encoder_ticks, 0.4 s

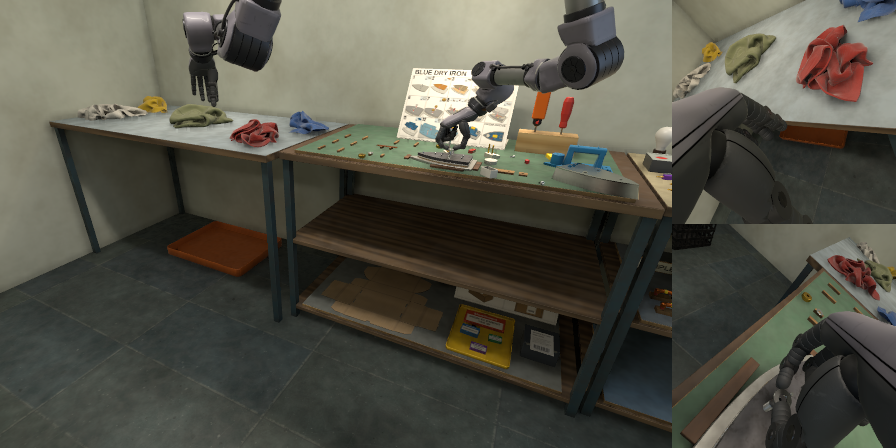R joints -17 19 105 51 -64 -58, 330 -273 843, 1 3 -100, 58 82 3, 6, tips 15 29 109, 22 55 110, 5 45 65, -12 42 58, -28 39 53. L joints 21 21 80 23 -65 -4, 592 425 985, 0 0 -100, -100 0 0, 96, tips 15 12 123, 26 -105 124, 5 -106 125, -16 -106 122, -40 -102 103. Torso joints 611. Base. Camera -680 429 1141, 86 -28 -43, -30 -95 1
1851,2268,3239,2632,1320,1383,6,15,29,109,22,55,110,5,45,65,-12,42,58,-28,39,53,2290,2289,2960,2305,1308,2004,96,15,12,123,26,-105,124,5,-106,125,-16,-106,122,-40,-102,103,611,0,0,2048

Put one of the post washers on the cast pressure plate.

1851,2264,3234,2630,1322,1378,0,16,35,106,21,50,107,5,45,65,-11,41,58,-27,39,53,2290,2289,2960,2305,1308,2004,96,15,12,123,26,-105,124,5,-106,125,-16,-106,122,-40,-102,103,611,0,0,2048
